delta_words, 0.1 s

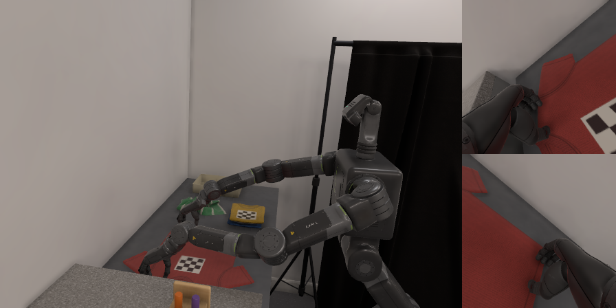R -163 742 1401, 0 100 0, -99 0 17, 43, tips 15 18 124, 21 76 125, 4 76 125, -12 76 122, -28 79 109. L -227 740 1019, 0 100 0, 99 0 -17, 44, tips 15 -18 124, 21 -76 125, 4 -76 125, -12 -77 122, -28 -79 109. Base. Camera 760, 1 26 97, 100 -6 0

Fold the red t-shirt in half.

R right 2 up 2 away 1 open 1t500500500i500499500m500500500r500500500l500500500 L right 0 tipaway 0 open 1t500500500i500501500m500500500r500500500l500500500 B500500500
